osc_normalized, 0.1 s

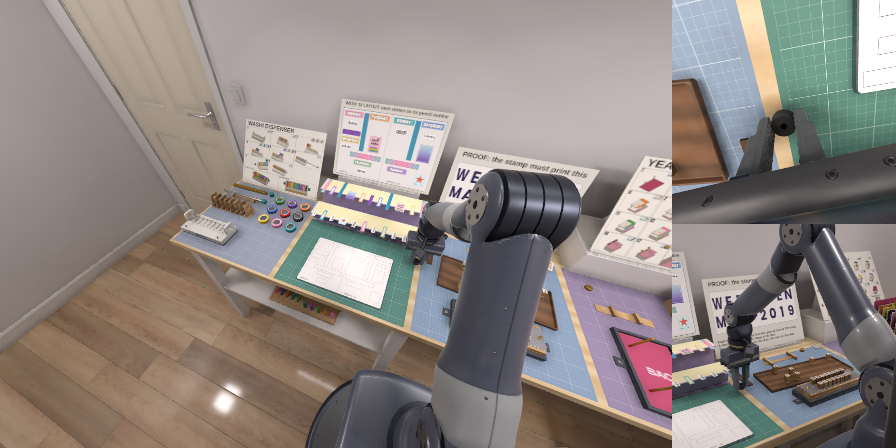R 542 72 27, 0 0 -100, -9 100 0, 23. Base. Camera 17 182 686, 65 24 -72, 35 -94 0

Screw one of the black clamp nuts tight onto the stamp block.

[-0.022, -0.016, 0.076, 0.006, 0.002, 0.063, 1.00, 0.000, 0.000, 0.000]
